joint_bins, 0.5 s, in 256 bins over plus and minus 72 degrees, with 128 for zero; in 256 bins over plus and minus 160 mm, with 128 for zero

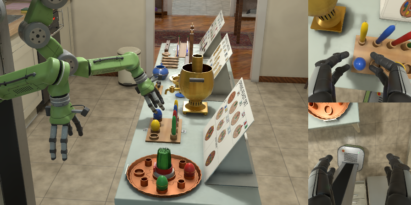R joints -7 -59 70 99 131 137 -142, 312 -157 202, 4 6 -100, 14 -99 -5, 126, tips 18 -74 147, 18 74 147, -18 74 147, -18 -74 147. L joints 48 -28 54 62 38 -74 76, 422 483 79, 49 15 -86, 31 -95 1, 50, tips 18 33 147, 18 -33 146, -18 -33 146, -18 33 146. Torso joints 779. Base. Camera 950 -1197 869, -29 87 -40, 95 31 0

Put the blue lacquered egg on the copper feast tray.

128 128 128 128 128 128 128 255 128 128 128 128 128 128 128 128 128 128 128 128 127 134 121 121 126 137 123 102 128 128 128 128 128 128 128 128 128 128 128 128 128 128 128 128
